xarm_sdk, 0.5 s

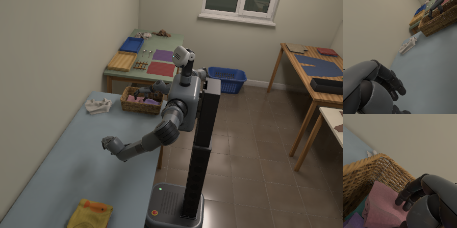R 426 -475 872, 32 0 -95, 95 3 32, 44, tips 17 17 124, 26 77 125, 6 77 124, -15 77 121. L 412 274 983, 14 -20 -97, -55 80 -24, 28, tips 17 -25 124, 25 -68 125, 6 -69 124, -15 -69 121. Base. Camera -18 1423 2098, 7 -82 -57, -98 -15 9
right.set_servo_cartesian([426.3, -474.6, 871.8, 161.3, 0.6, 91.7])
right.set_gripper_position(388)
right.move_thumb(17.1, 16.6, 124.0)
right.move_index(26.3, 76.7, 124.5)
right.move_middle(5.6, 77.0, 124.4)
right.move_ring(-15.3, 76.9, 121.1)
left.set_servo_cartesian([412.0, 274.0, 983.0, -165.9, -0.1, -145.3])
left.set_gripper_position(244)
left.move_thumb(16.9, -24.5, 123.6)
left.move_index(25.5, -68.5, 124.7)
left.move_middle(5.6, -68.8, 124.4)
left.move_ring(-14.5, -68.6, 120.8)
base.move(0.0, 0.0, 0.0)

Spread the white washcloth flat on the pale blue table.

right.set_servo_cartesian([421.6, -474.1, 927.4, 163.2, 0.9, 92.0])
right.set_gripper_position(386)
right.move_thumb(16.9, 16.0, 123.8)
right.move_index(25.9, 76.8, 124.5)
right.move_middle(5.6, 77.3, 124.3)
right.move_ring(-15.0, 76.4, 121.0)
left.set_servo_cartesian([412.0, 274.1, 983.0, -165.9, -0.1, -145.3])
left.set_gripper_position(243)
left.move_thumb(17.1, -24.0, 123.6)
left.move_index(25.7, -69.2, 124.4)
left.move_middle(5.6, -69.2, 124.3)
left.move_ring(-14.4, -68.6, 120.8)
base.move(-0.1, 0.0, 0.0)
